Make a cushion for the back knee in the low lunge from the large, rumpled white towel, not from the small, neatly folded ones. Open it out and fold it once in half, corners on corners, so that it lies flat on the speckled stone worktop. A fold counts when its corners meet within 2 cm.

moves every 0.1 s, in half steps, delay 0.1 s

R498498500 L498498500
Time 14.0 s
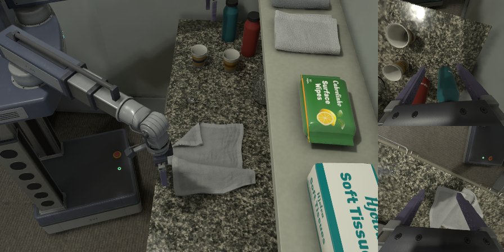C553 R475750393500600500477500597080e455687408 L527750599500600500478500597080e502687593

R500498502502506500500 L502498482498494498500
R504498503506514497496 L506498453494486497496
R509498507512524497500 L510498420489478493500
R509496507513532494493 L514496400487474492497
R511494509516536496500 L514496385485470492500
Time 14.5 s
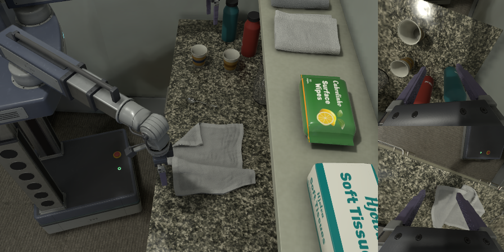C553 R476750394502600506491494599073e455687406 L529750586504600495466506594073e501687585

R511494511518538496500 L516494381483468492500
R511492511518538498500 L517494379483466494500
R511492509518538498495 L517492379481466494495
R511490509518538498500 L518490381481468494500
R511488509520538500497 L516490381481468494497
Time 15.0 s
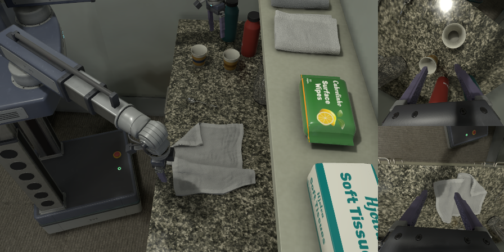C553 R479749396508598518521481596068e454687401 L533749558512598483443520580068e500687567

R511488511520536500500 L515488379479468496500
R511486509520536502500 L515488379479468496500
R511486509520536502500 L516486381480468498500
R511484509523536503495 L516486381480468498495
R509484509523536505500 L516484383478470499500
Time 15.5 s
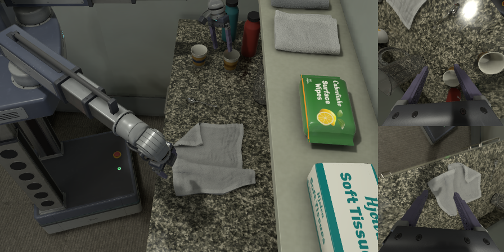C553 R482746398515594531548466581060e454687395 L537746529520594472425532558060e499687548

R511482509523534505497 L514482383478470499497
R509482507521534507500 L514482383476470501500
R509480507523534507500 L514480383476470501500
R509480507523534507500 L516480385476470501500
R511478507523534509495 L514478383476470503495
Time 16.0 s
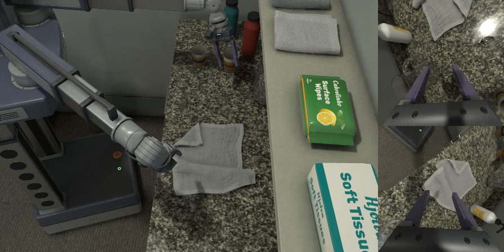C553 R485743399520588543570456556057e454687390 L540743501527588462414540531057e498687530

R511478507523532509500 L514478383474472503500
R511476505524532511500 L512476386474472503500
R509476505526532511500 L512474386474472503500
R507474505526530513495 L510474388474474505495
R506474503526530513500 L512474388473474507500
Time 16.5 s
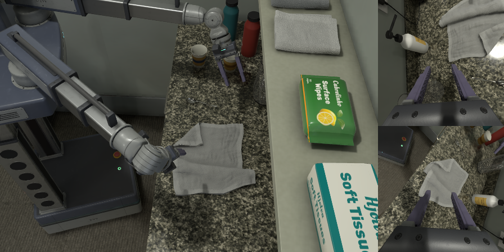C553 R487738400525580554585455527047e454687384 L544738473535580452409541502047e498687511

R508472503526530513497 L513472390473474507497
R508472503526530515500 L512470388473474507500
R508470503526528515500 L510470388473476507500
R506470501528526517500 L511470390473476507500
R506470499528526517495 L511468390471478508495
